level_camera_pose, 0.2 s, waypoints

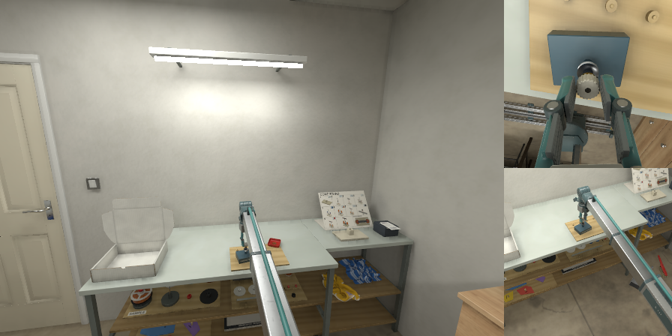R -36 654 1053, 0 100 0, 91 0 40, 27. Base. Camera 765, 0 18 98, 100 0 0
R491664513500600500591500540027 B500500500

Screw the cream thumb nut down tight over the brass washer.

R491664513500600500593500538039
